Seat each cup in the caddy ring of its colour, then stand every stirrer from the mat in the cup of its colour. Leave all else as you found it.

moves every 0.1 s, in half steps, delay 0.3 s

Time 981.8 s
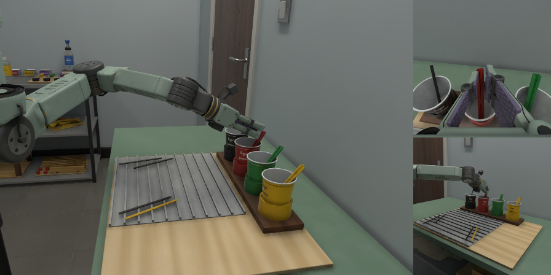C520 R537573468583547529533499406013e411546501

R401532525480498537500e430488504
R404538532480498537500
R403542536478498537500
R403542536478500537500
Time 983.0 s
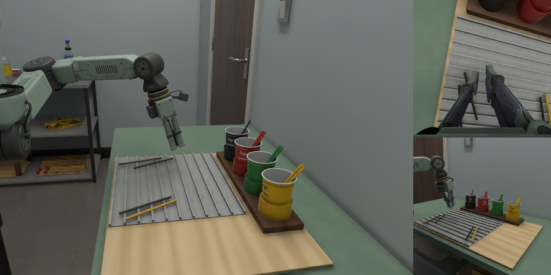C520 R477592483528596499540487409013e373546503

R471514511493500513500
hold
hold
hold
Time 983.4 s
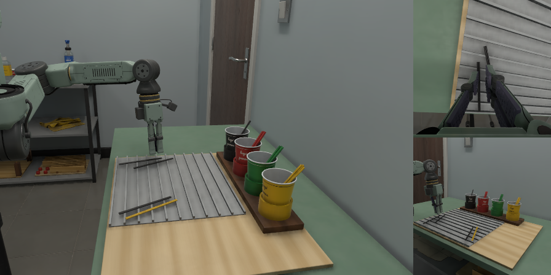C520 R462599488509599487541484410013e366549503

R500512500
R500522498
R501528496
R503524496
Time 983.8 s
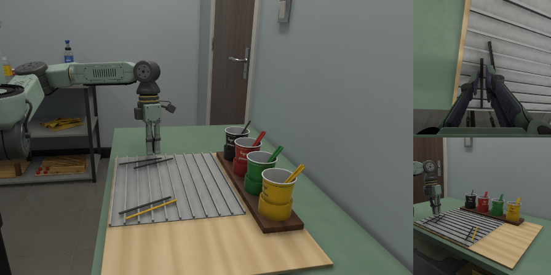C520 R460600489507599486542484410013e367550503

R500514498
hold
R500500500
hold
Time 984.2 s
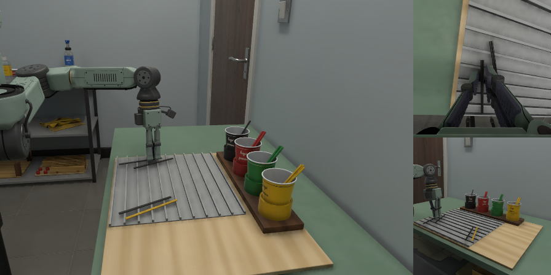C520 R460605488506599486542484410013e367552503

R500500500500500500495
hold
hold
hold
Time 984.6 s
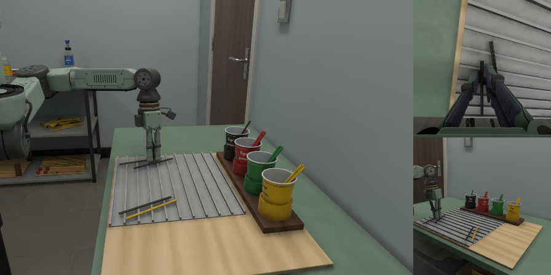C520 R461605488507599486542484410013e367552503

R500490500
R500474500
R500460500
R500456500
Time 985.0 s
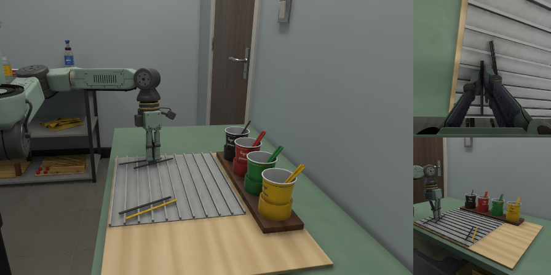C520 R460605488507599486542484410007e366552503

R500466500
R502484500
hold
hold
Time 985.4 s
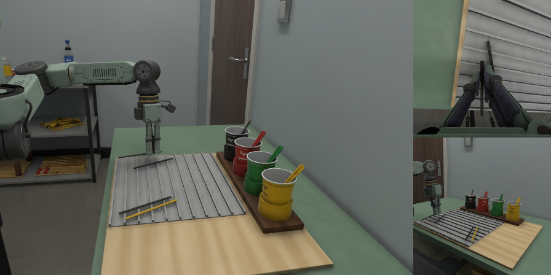C520 R460598488507599486542484410007e367549503

hold
R518488504503498495500
R539476508509496487500
R567458513514496480500
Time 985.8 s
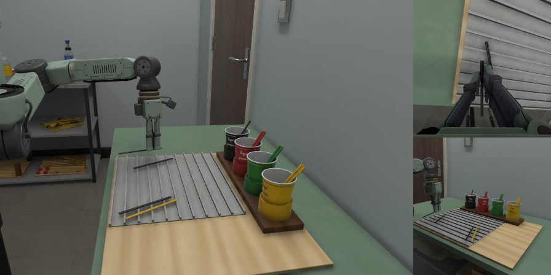C520 R461596488507599486542484410007e367547502

R584448517517494475500
R597440517518494471500
R598438518518494469500
R597438515520494469500
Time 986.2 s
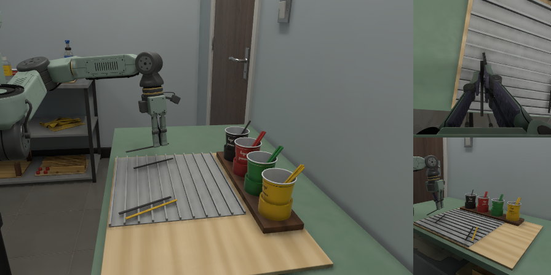C520 R468592490514599491542486410007e370545503

R597438515521494467500
R599438514521494467500e543486498
R599438514523494466500
R602438510523494466500
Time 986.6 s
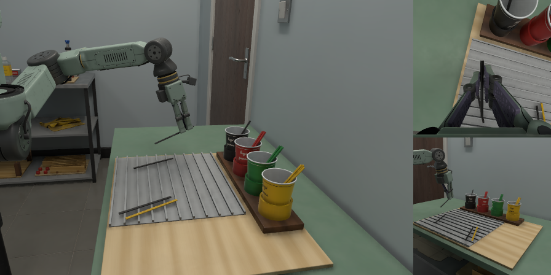C520 R488579493534594505544489411007e379540502

R600440508523494466500
R596442507523496466500
R595446507525496464500
R587458503525496466500
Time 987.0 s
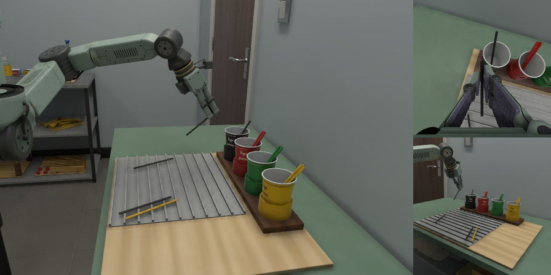C520 R509566496554582520545492411007e389536501

R575482501523496468500
R546530495520496469500
R514576491520498473500
R493596486514500478500
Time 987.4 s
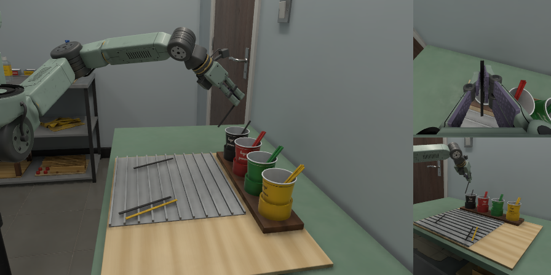C520 R528556497570563534547497412007e399533499

R486592487512500482500
R485572491509500487500
R489552494
R495524497
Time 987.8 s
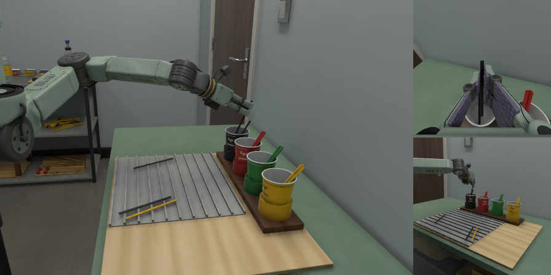C520 R533567495579544543548499412007e401543502

R498510498500500500506
Re502496498
hold
hold
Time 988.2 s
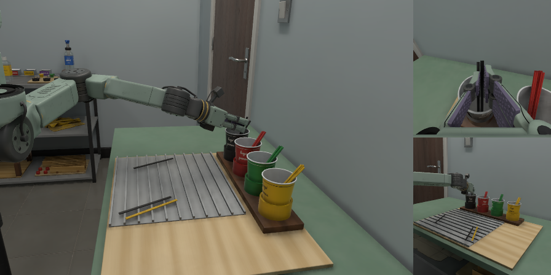C520 R531578494581538544548500412007e399553505

hold
hold
R486490497497498505500
R471478492492498511500
R450466484486496520500
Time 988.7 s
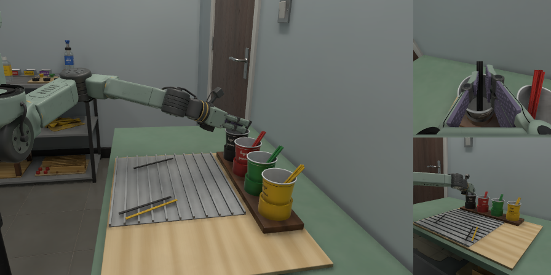C520 R531579494581538544548500412013e399553505

R437466477482496527500e468428486
R429480478482496531500e464434485
R424500483480496531500e462454488
R421522488478494530500
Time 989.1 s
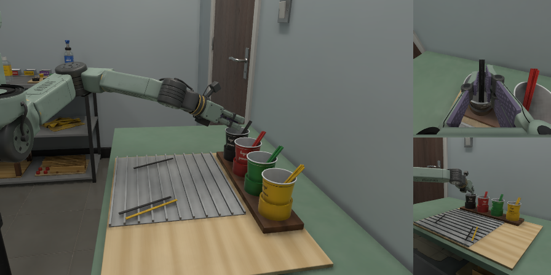C520 R525575492578546543549499413013e396547504

R424536493478494530500
R424546495477496532500
R424550495477496532500
R420552494477496532500
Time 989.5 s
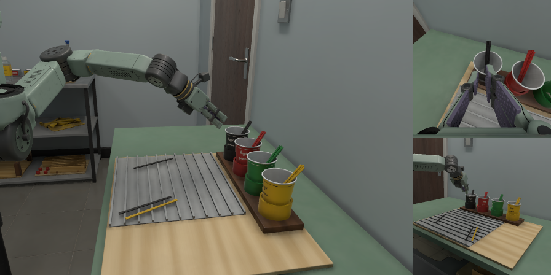C520 R510574488565566538552497415013e388537502

R422552495478496530500
R421552497476496530500
R423552497476496530500
R425552497476498530500
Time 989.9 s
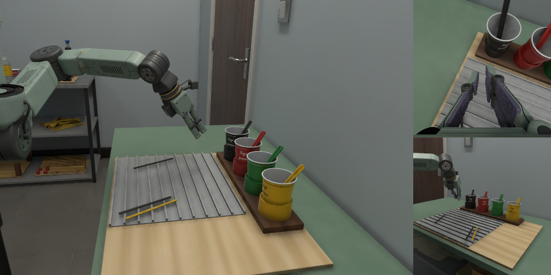C520 R494583487547584528556496417013e380537502

R427548498476498528500
R443538499481498523500
R460528498487498516500
R480516498
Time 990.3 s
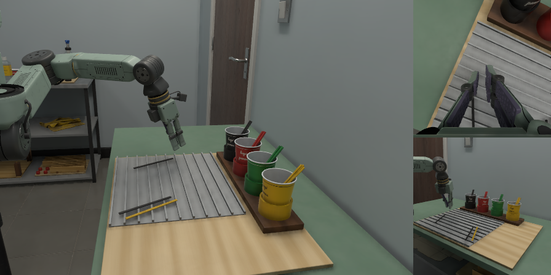C520 R478594486528595513558494419013e374541502

hold
hold
hold
R502510502
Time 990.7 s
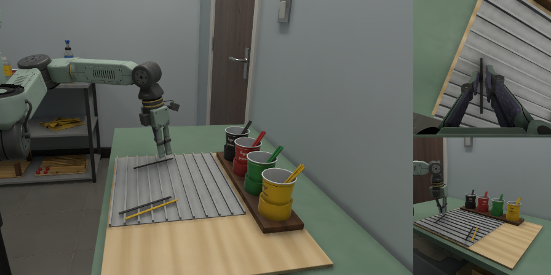C520 R469600486517598504560492420013e370544502

R504520503
R504526501
R504524501
R502514500
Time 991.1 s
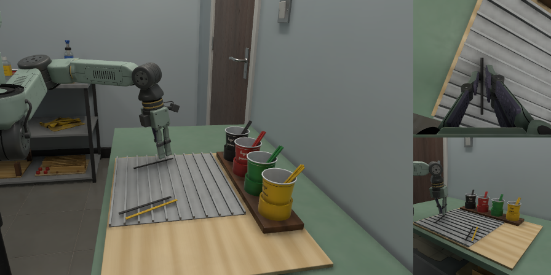C520 R469601486517598504560493420013e370544502

R502506500
hold
R500500500500500502495
hold
